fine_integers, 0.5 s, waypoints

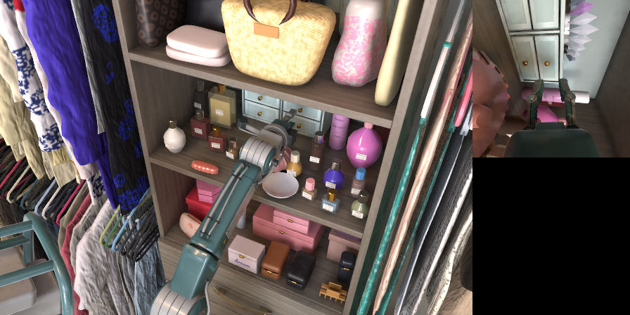R 680 -33 1480, 99 -1 -15, 15 0 99, 24. Base. Camera -197 -336 2154, 67 35 -66, 45 -89 -2
67989,-3259,148047,13243,13099,11255,2410,0,0,0

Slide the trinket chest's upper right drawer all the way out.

74475,-2733,146262,13637,13404,11062,2410,0,-11,0
